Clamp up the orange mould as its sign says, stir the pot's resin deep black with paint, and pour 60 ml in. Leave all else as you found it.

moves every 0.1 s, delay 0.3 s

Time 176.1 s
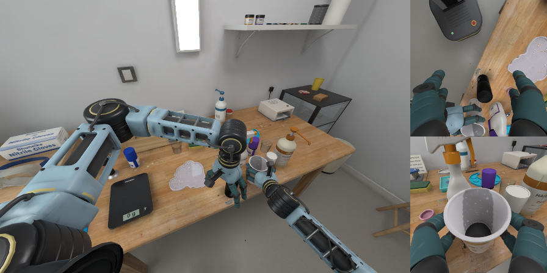C539 R565628349500542591600500499068t519456631i519541631m481539631r481458631e602603232 L521604312500600500429500571112t519566631i519434631m481434631r481566631e445545322 E523539

R500500499
hold
hold
hold
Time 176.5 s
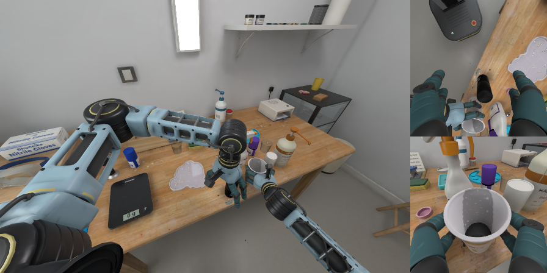C539 R565631349501542591600500499068t519456631i519541631m481539631r481458631e600604231 L521604312500600500429500571112t519566631i519434631m481434631r481566631e445545322 E523539

hold
hold
hold
hold
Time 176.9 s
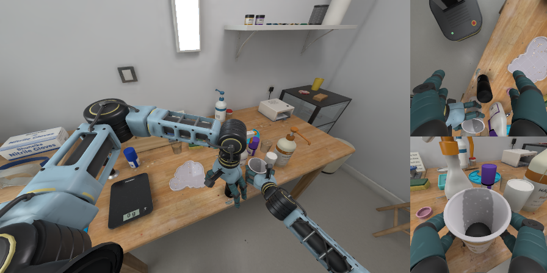C539 R565631349501542591600500499068t519456631i519541631m481539631r481458631e601604231 L521604312500600500429500571112t519566631i519434631m481434631r481566631e445545322 E523539

Rt500508500i500487500m500486499r500514499
Rt500502500i500496500m500496500r500504500
Rt500499500i500501500m500501500r500499500
Rt500497500i500503500m500503500r500497500
